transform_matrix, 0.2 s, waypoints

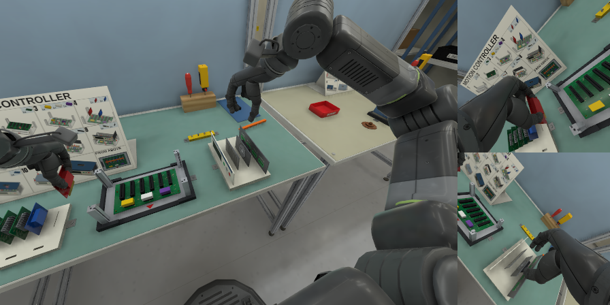R 442 -219 271, 0 0 -100, 94 34 0, 46, tips 15 16 124, 24 77 125, 6 78 125, -10 40 66, -21 40 60. L 490 246 156, -4 13 -99, -100 0 4, 20, tips 15 -23 124, 14 -72 125, 6 -45 63, -10 -42 56, -22 -42 51. Base. Camera 99 -32 503, 65 -29 -70, -38 -92 2
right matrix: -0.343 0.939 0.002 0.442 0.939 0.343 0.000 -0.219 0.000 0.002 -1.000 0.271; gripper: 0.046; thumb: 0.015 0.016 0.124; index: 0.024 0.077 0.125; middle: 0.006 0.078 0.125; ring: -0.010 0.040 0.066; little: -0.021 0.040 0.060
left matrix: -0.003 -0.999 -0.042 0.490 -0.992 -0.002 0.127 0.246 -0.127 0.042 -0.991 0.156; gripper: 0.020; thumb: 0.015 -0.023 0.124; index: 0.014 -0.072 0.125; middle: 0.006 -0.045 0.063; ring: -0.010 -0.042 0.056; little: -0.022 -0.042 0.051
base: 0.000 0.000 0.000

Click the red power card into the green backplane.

right matrix: -0.343 0.939 0.003 0.442 0.939 0.343 0.002 -0.220 0.000 0.004 -1.000 0.271; thumb: 0.015 0.017 0.124
left matrix: -0.007 -0.998 -0.069 0.497 -0.994 -0.001 0.110 0.192 -0.110 0.069 -0.992 0.176; gripper: 0.005; thumb: 0.018 -0.051 0.115; index: 0.019 -0.044 0.116; little: -0.021 -0.042 0.051
